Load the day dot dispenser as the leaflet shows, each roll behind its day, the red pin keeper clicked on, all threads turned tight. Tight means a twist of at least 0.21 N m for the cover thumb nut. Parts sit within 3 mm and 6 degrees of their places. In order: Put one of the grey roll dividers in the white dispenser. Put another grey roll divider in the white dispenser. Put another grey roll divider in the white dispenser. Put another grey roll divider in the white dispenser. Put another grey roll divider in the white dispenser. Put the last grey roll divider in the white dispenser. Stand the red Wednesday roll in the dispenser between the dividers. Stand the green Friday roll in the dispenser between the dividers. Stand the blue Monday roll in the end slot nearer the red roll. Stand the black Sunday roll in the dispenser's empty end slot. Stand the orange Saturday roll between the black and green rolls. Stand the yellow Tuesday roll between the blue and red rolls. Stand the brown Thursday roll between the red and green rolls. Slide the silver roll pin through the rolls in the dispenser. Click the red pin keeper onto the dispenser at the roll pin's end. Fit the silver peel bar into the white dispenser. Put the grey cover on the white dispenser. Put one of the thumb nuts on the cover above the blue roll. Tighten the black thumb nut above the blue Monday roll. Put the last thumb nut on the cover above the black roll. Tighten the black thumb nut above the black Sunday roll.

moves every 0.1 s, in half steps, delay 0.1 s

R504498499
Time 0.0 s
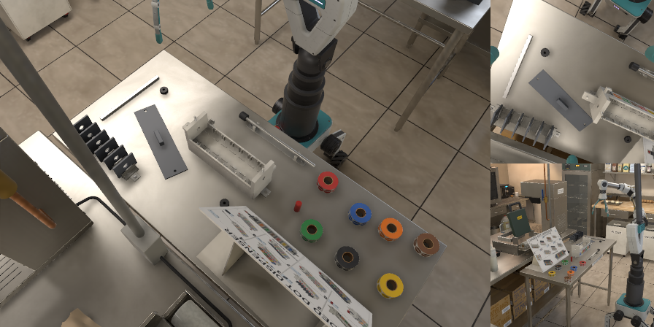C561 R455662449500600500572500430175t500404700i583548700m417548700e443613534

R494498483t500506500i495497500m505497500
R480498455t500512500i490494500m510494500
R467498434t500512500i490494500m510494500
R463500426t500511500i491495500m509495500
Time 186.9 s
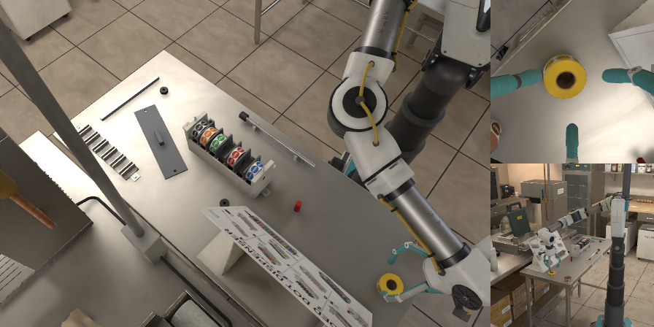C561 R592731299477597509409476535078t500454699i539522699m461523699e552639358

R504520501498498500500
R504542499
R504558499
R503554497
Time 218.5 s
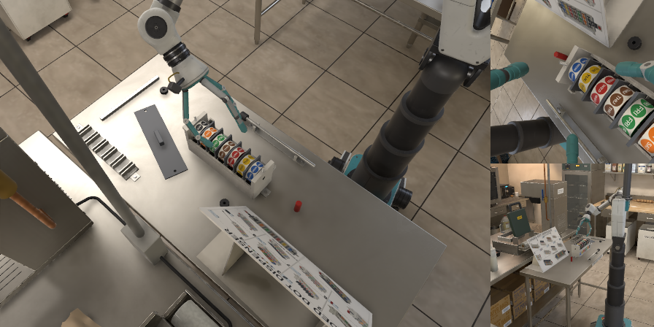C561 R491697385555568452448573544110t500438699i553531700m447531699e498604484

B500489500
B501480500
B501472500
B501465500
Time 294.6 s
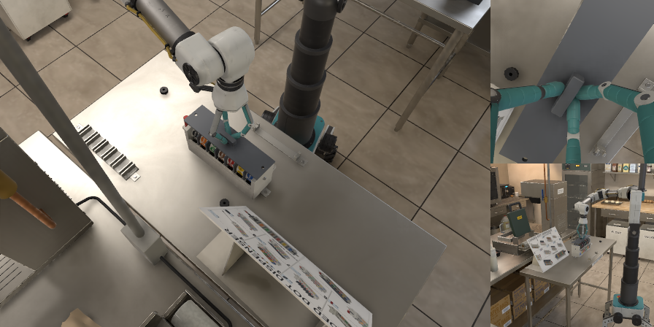C561 R490710388497600495566506575010t500484699i506506697m494505697e431617452

Ri500492499m501492499
Rt500512497i495495498m507494498
hold
hold
R501508504
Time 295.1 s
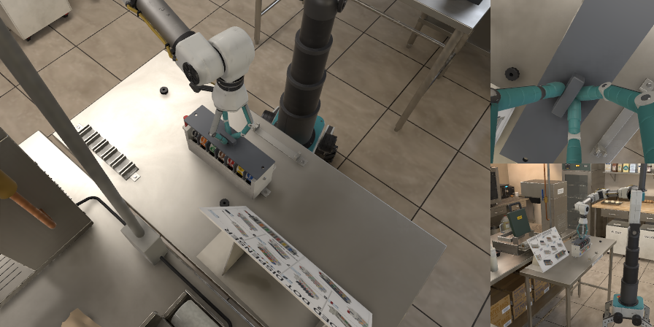C561 R490710388497600494566506575009t500485699i506507697m494506697e431617452

R503500503
R503490503
R503484503
R503484503
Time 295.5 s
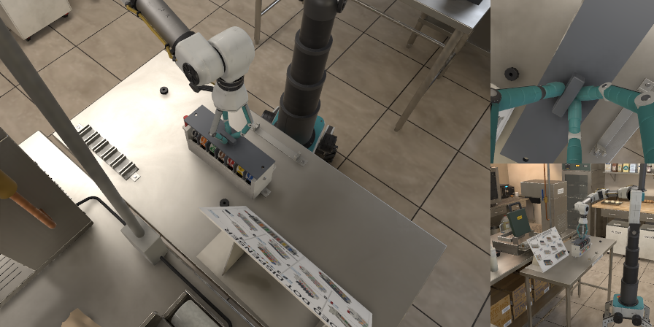C561 R490709388497600495566506575010t500485699i506507697m495507698e431617452

hold
hold
hold
R500496500498498498500
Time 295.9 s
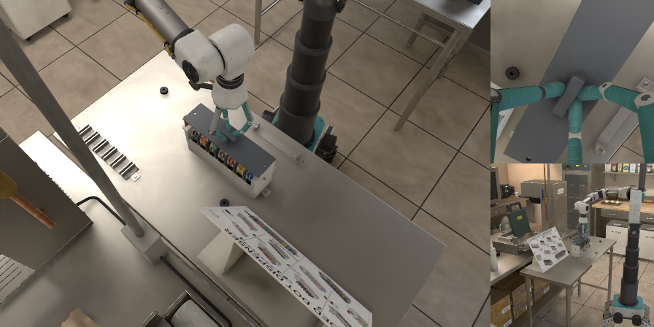C561 R490708388497600495566506575010t500485699i506507697m495507698e430616452

hold
R500496500496500499500
hold
hold
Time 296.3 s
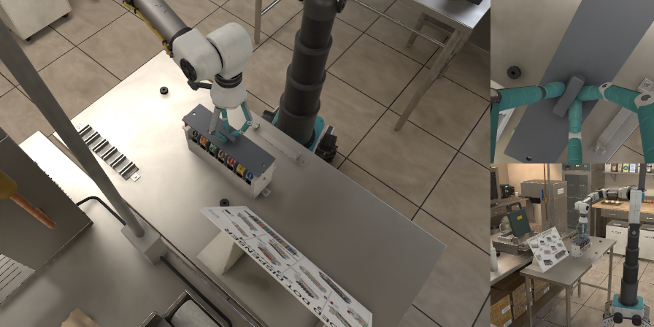C561 R490708388498600493566507575010t500485699i506507697m495507698e430616453

R504496501500500500500
hold
R502498502
R502502502
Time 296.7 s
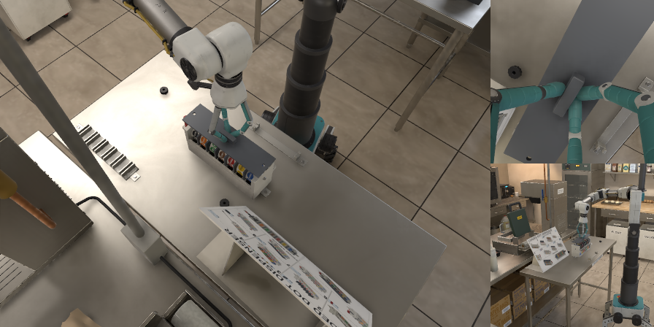C561 R490708388498600493566507575010t500485699i506507697m495507698e430616453

R503508503
R503512503
R503516503
R502516502e498504502
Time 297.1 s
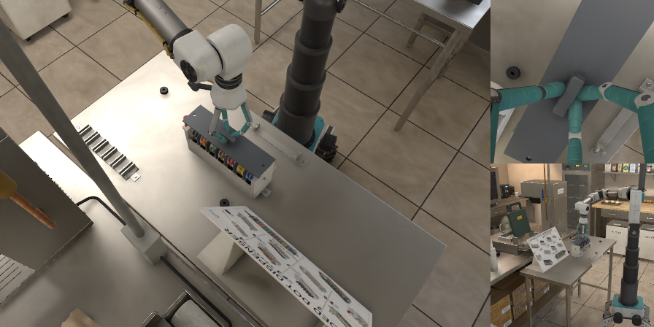C561 R490710388498600493566506575010t500485699i506507697m495507698e430618453

R502516502e498504502
Re498502502
hold
R504498501
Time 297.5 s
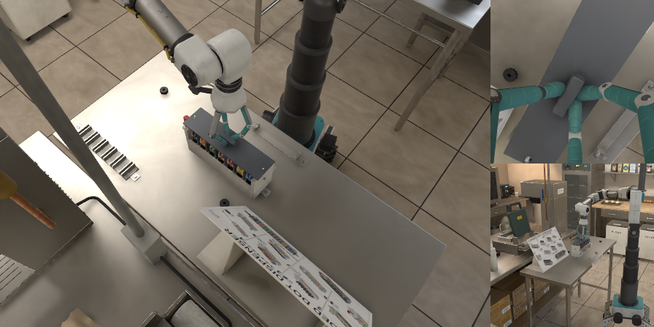C561 R490713388498600493566506575010t500485699i506507697m495507698e430618453

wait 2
R502502502
R502508502
R502512502
R504510501
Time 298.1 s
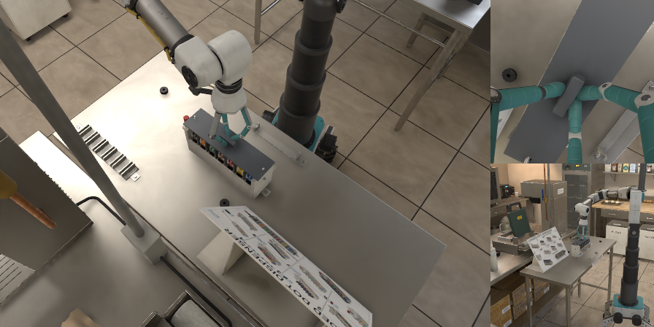C561 R490714388498600493566506575010t500485699i506507697m495507698e430619453

R504506501
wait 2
R502500502t500508498i496496498m504494498
Rt500503499i499499499m501498499
Rt500499500i501500500m499500500
Rt500499500i501500500m499501500
Rt500498500i502501500m498501500
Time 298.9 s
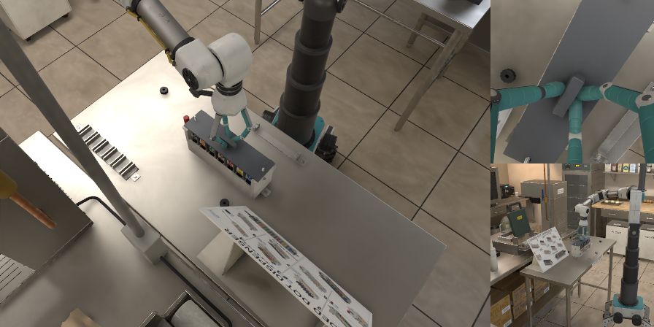C561 R490715388498600493566507575013t500483699i507508697m494508698e430619453

Rt500498500i503501500m497501500
Rt500495500i507503501m492503501
Rt500492500i513505502m485505502
Rt500494500i515505502m483505502
Rt500498500i514504502m485505501
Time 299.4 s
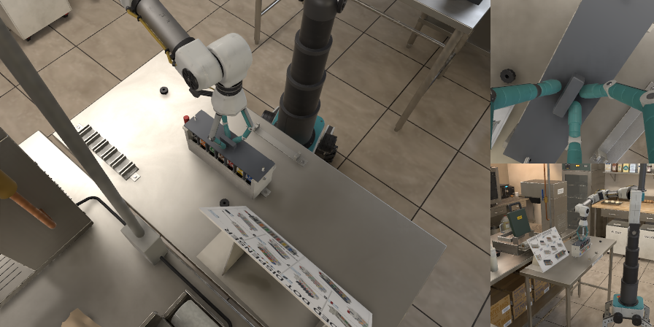C561 R490715388498600493566507575028t500476699i515511698m484511698e430619453

Rt500501500i511503502m489503501
Ri509503502
R502496502500500500500
R502470500i507503503m500500501
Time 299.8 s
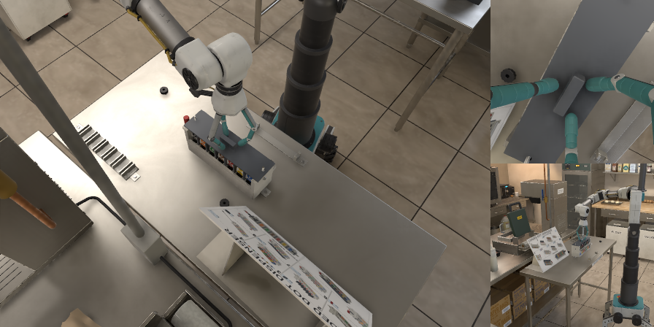C561 R490715388498600493566506575041t500476699i522512698m472514699e430619453

R501440494500498500500m503499500
R501414469502492500500i498499500m506498500
R499410441504484499500i493497499m506498500
R496434402506476499500
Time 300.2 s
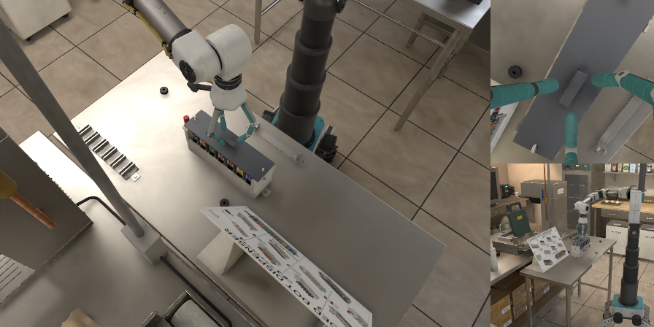C561 R489705385498600494564506577042t500476699i527514701m476513700e431614451

R493466377508470500500i496499499
R493510368508468500500
R493546379506468501500
R497586413504476499500
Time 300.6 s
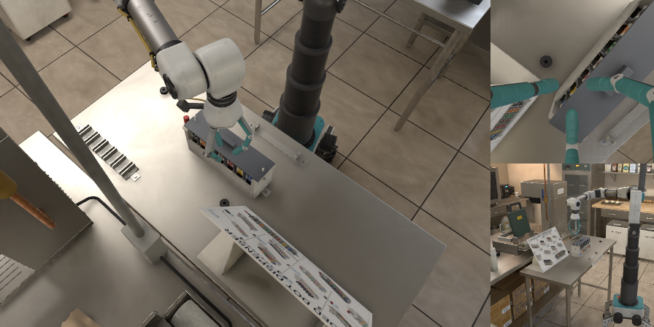C561 R488701365500600499549501587037t500476699i521512699m478512700e442615437

R497616449500486500500
R498634480498494502500
R499636496
R502616502
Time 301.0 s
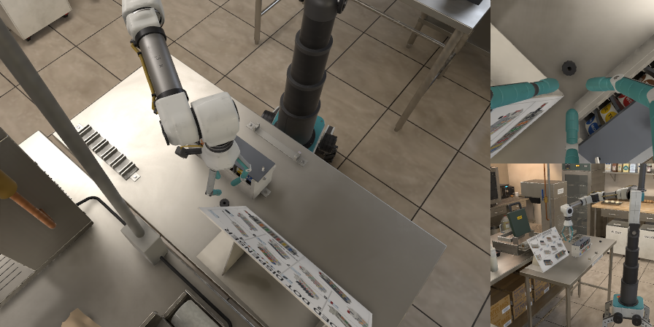C561 R487720355500600501541499591037t500476699i521512699m478512700e451626432

R500590502
R502552502
hold
hold
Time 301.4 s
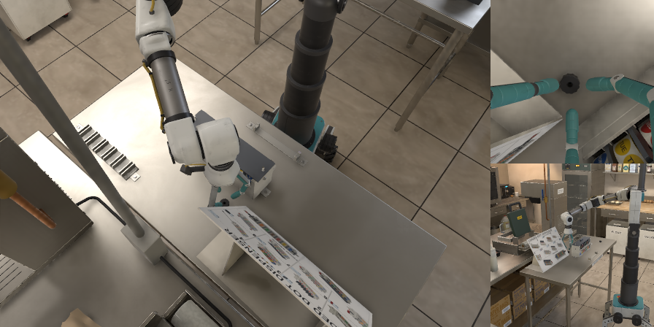C561 R487735355500600501541500591037t500476699i521512699m478512700e454633432

hold
R504512499
R503526497
R505536497
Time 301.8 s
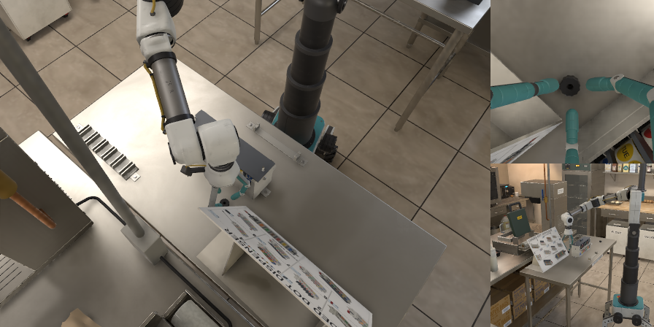C561 R486737355499600500541500591037t500476699i521512699m478512700e455634432

R506532499
R504526499498500500500
R502522502
hold
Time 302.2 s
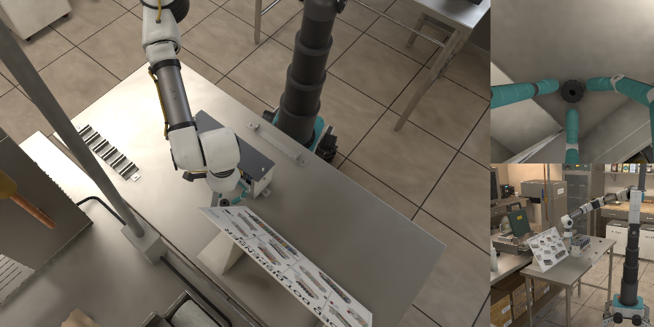C561 R487743354500600500541500591037t500476699i521512699m478512700e457637432

R502506502
hold
hold
Rt500502500i498499500m503498500
Rt500505500i496498500m505497500
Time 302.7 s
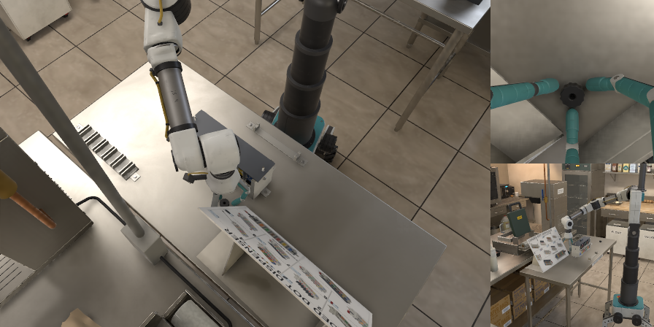C561 R487744354500600500541501591036t500476699i521512699m479512700e457637432

Ri496498500
Rt500505500i496498500m505497500
Rt500505500i496498500m504498500
Rt500501500i496497500
Rt500503499i495497498m505497498
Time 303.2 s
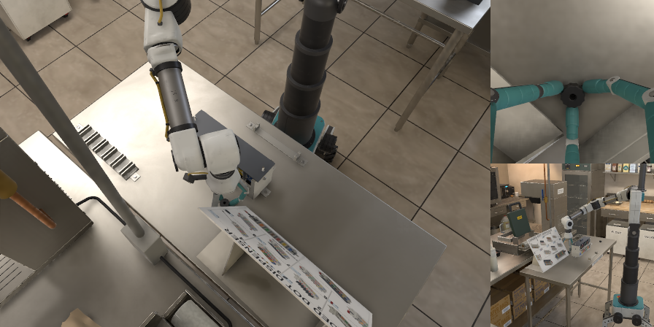C561 R487744354500600500541501591025t500482700i517510700m484509700e457637432

Rt500507497i491494496m511494496
Rt500509497i490494496
R502498502
Rt500507498
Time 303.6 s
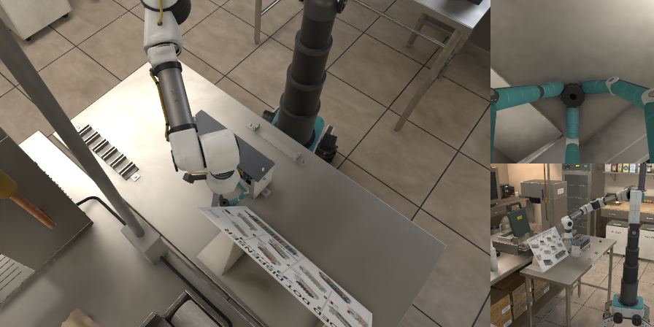C561 R487744354500600500541501591023t500483699i516510699m485509699e457637432

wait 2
R502464502
R502428502e476458501
R504384501500496500500e465434500
R507366505500488500500
R512368506502466500500
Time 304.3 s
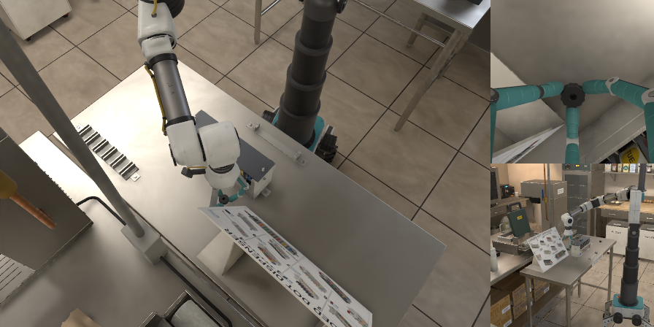C561 R487731354499600499540501592023t500483699i516510699m486509699e451628432

R516388509502440500500
R521424512502416500500
R526454515502402500500
R530478516502394500500
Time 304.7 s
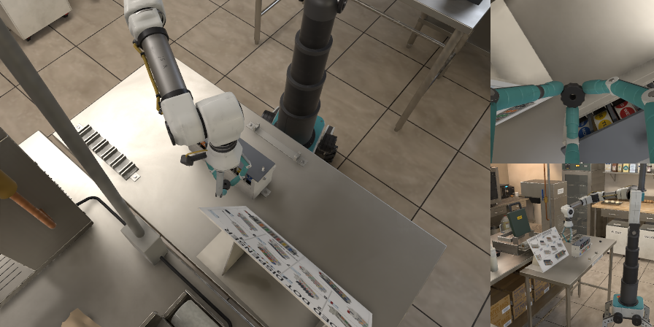C561 R489714356500600499504501600023t500483699i516510699m486509699e448620433

R530486514500390500500
R530490514500388500500
R530492514500388500500
R530492516500388500500
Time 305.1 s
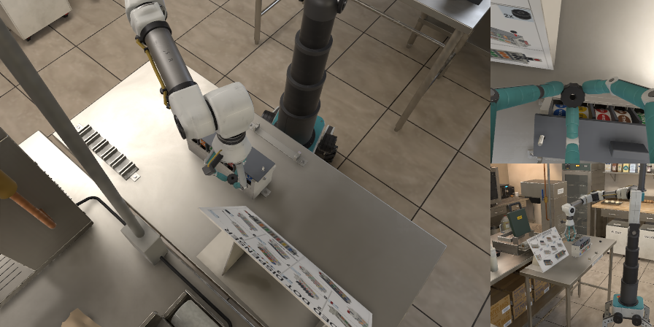C561 R494711358500600499441501581023t500483699i516510699m486509699e448618432

R530494516500388500500i491493497m510494497
R528492514500388500500
R528492514500388500500
R528492514500388500500
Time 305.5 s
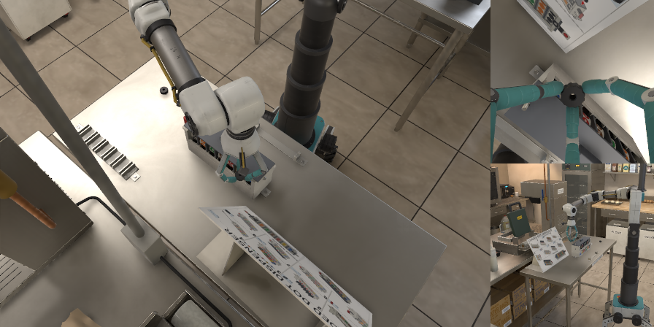C561 R499710360501600500403501526023t500482699i517509699m486508699e449618432

R530492516500388500500
R530492516500388500500
R528492514500388500500
R528492514500388500500
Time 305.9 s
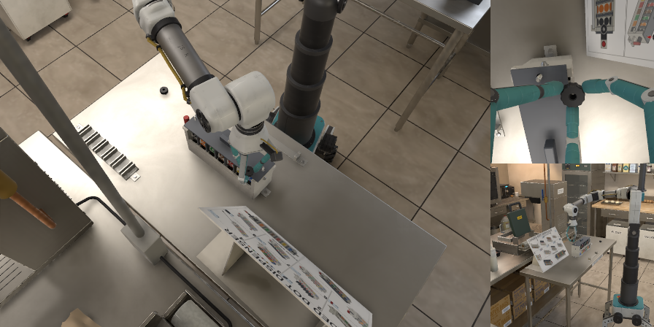C561 R504709363501600500409501459023t500482699i517509699m486508699e449617431

R528492514500388500500
R530492514500388502500i490494496m508494496
R530492516500388502500e508488492
R530492514500392500500
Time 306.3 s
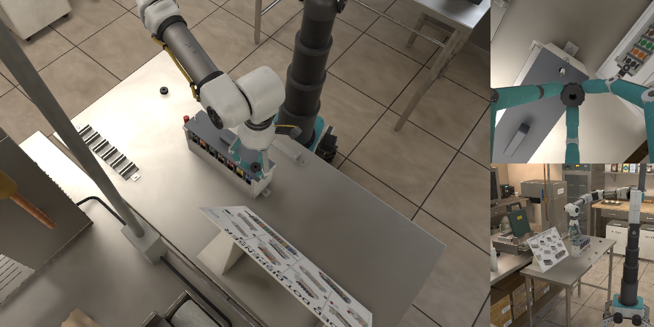C561 R508708365500600500455500411023t500482699i516509699m486508699e451616430

R525494513500400500500
R521502510502424500500
R514508509500450500500
R509510504500476500500
